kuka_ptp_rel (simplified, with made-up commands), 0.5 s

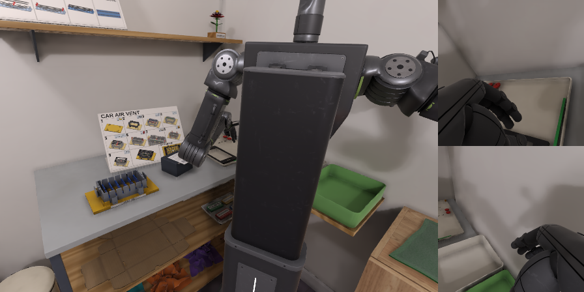R joints -40 67 65 141 105 -72 35, 324 -268 438, -11 51 -85, 98 18 -2, 81, tips 13 -10 103, 18 89 104, 3 90 105, -11 90 102, -24 88 86. L joints -17 18 13 119 20 -57 23, 437 316 139, 23 -21 -95, -93 -35 -14, 14, tips 12 -26 104, 20 -52 105, 5 -53 105, -8 -34 55, -18 -33 50. Torso joints 867. Base. Camera -609 -69 578, 84 38 -40, 43 -90 4

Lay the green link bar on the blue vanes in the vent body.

L: PTP_REL {A1 12.23, A2 -6.71, A3 -7.48, A4 -11.74, A5 -19.05, A6 -8.07, A7 20.92}
L: GRIP(14.0)
